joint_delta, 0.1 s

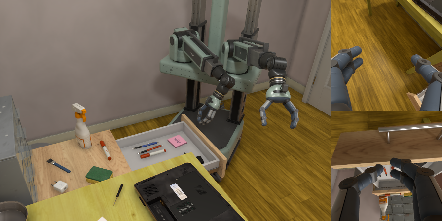R joints -53 80 49 -37 -82 7, 443 118 117, 48 -35 -81, 61 79 2, 11, tips 0 -15 145, 12 14 147, -12 14 147. L joints 31 104 101 9 -55 80, 658 500 363, 71 28 -64, 38 -93 1, 89, tips 0 54 146, 12 -53 147, -12 -53 147. Torso joints 373. Camera 1652 529 1000, -74 -38 -55, -46 89 1

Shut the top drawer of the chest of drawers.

R482456510499520529501t500500500i500500500m500500500 L500500500500500500501t500500500i500500500
